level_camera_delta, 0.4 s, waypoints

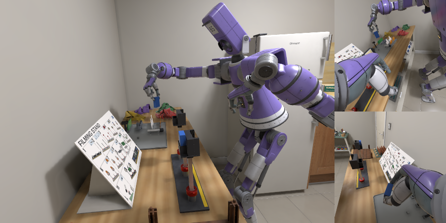R -84 197 1112, 34 91 -23, -58 1 -82, 22, tips 15 21 124, 16 71 125, 6 44 64, -10 42 56. L 296 212 738, 18 97 19, 71 0 -71, 29, tips 15 -16 124, 15 -78 125, 7 -43 74, -10 -40 66. Base. Camera 1283, -2 25 97, 100 6 0

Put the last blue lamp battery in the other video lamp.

R556456349500456499485t501513498i501488497m500500500r500500500 L500500500t499501500i500500500m500500500r500500499
